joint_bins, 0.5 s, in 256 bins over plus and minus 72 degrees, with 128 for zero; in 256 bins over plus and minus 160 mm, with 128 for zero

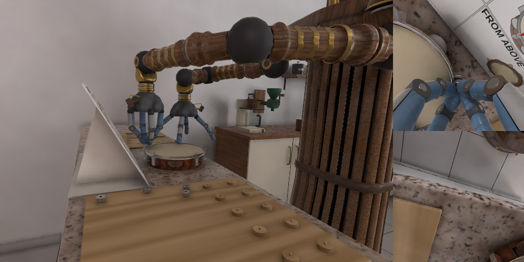R joints 76 87 -100 131 81 -83 -7, 497 -342 909, 1 3 -100, 46 89 3, 195, tips 0 -137 159, 138 0 162, 0 139 161, -138 0 162. L joints -3 87 -91 68 88 -87 -104, 695 -205 943, -1 0 -100, 100 8 -1, 1, tips 0 10 177, 11 -8 177, -4 -10 177, -11 2 177. Torso joints 294. Base. Camera 864 655 1121, -39 -91 -16, -92 39 3

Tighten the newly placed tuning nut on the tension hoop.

128 128 128 128 128 128 128 255 128 128 128 128 128 128 128 128 128 128 128 128 128 128 127 128 128 129 89 0 128 128 128 128 128 128 128 128 128 128 128 128 129 128 128 128
